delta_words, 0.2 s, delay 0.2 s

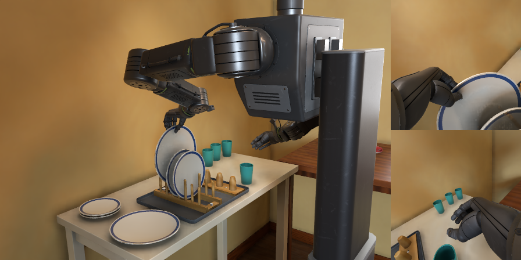R 240 425 1502, -82 57 8, 10 0 100, 18, tips 12 24 104, 18 55 105, 4 55 105, -11 55 102, -23 57 92. L -86 308 1330, -24 93 27, 60 36 -71, 0, tips 13 -35 103, 18 -46 105, 4 -45 104, -11 -43 103, -23 -44 91. Base. Camera 1386, -1 23 97, 100 3 0

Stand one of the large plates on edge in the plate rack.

R right 0 open 1t500500500m500499499l500500500 L right 1 down 42 near 1 tipaway 0t502465476i498522488m500509495r501503499l500500500 B500500500
